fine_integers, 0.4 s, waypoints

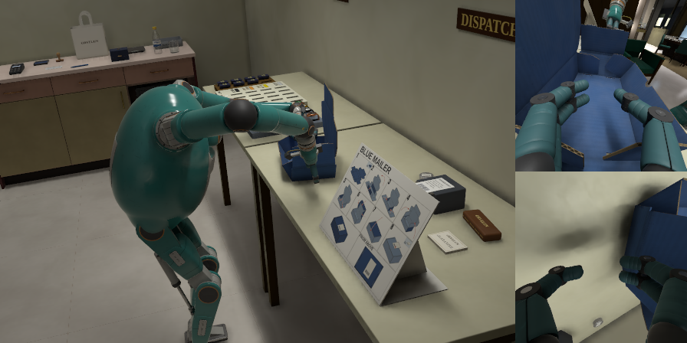R 495 -216 82, 20 39 -90, 1 92 40, 46, tips 0 -32 129, 12 31 130, -12 31 131. L 533 98 88, -9 -97 -22, -99 7 8, 35, tips 0 27 145, 12 -26 147, -12 -25 146. Base. Camera 136 -1888 879, 9 91 -41, 99 -13 -9
49508,-21582,8230,682,28838,6057,4618,0,-3200,12920,1152,3139,13037,-1151,3117,13081,53300,9828,8796,13435,-13503,9834,3530,0,2729,14506,1151,-2558,14658,-1151,-2465,14623,0,0,0

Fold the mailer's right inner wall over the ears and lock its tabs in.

49004,-22969,9995,1150,28996,4862,4616,0,-3192,12923,1151,3188,13032,-1152,3128,13071,53264,10017,7187,12965,-14270,10940,3638,0,2758,14512,1152,-2593,14666,-1151,-2666,14623,-5,18,4
